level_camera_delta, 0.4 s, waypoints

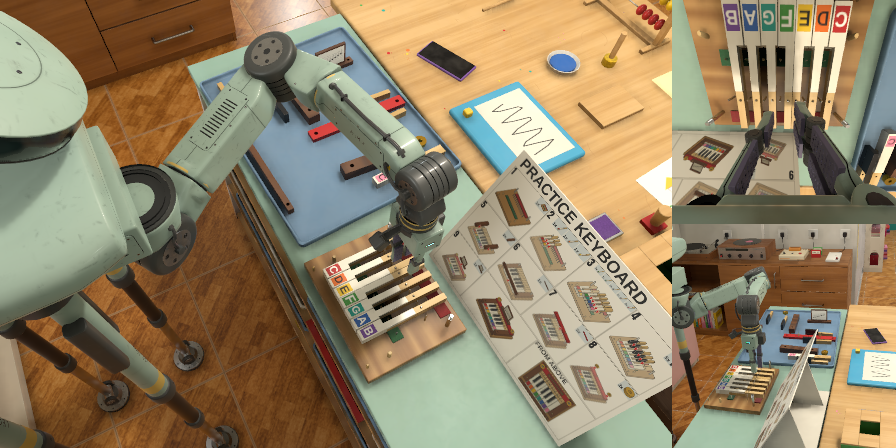R 132 900 458, 1 100 -1, -47 1 88, 25. Base. Camera 1012, 0 86 51, 100 0 0

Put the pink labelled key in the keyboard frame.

R511497644500497501500 B500500500
